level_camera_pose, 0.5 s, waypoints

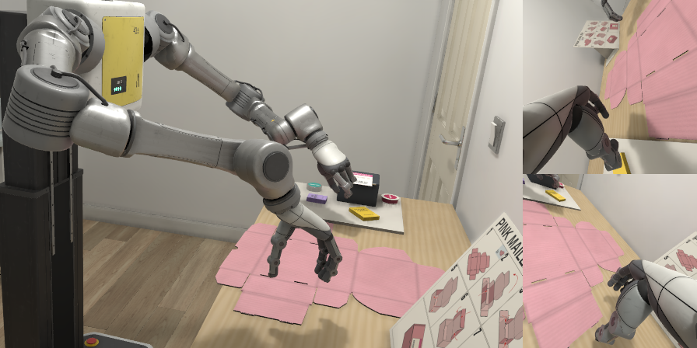R 108 460 907, -8 100 1, 96 8 29, 79, tips 11 3 134, 24 99 135, 6 99 135, -11 99 131. L 261 467 1381, 47 88 6, -34 12 93, 27, tips 15 -20 122, 17 -81 123, 7 -47 80, -11 -44 71. Base. Camera 559, 3 30 95, 100 -9 0
R527615477492600501596508529079t500500500i500500500m500500500r500500500 L565617595547588506466512593027t500500500i500500500m500500500r500500500 B500500500

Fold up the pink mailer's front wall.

R526615476491600501596508529079t500501500m500501500 L559618592498599511450490586027r501500500
